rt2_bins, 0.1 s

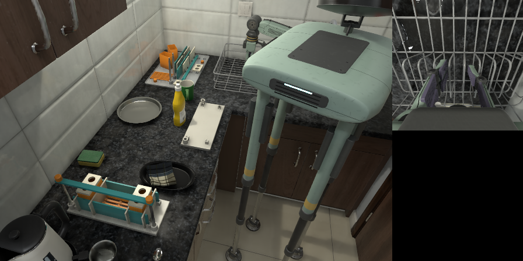R 503 535 98, 0 0 -100, 91 41 0, 45. Base. Camera -911 -192 907, 59 47 -65, 63 -78 0

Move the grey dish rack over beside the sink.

0 128 129 122 128 128 128 160 128 128 128
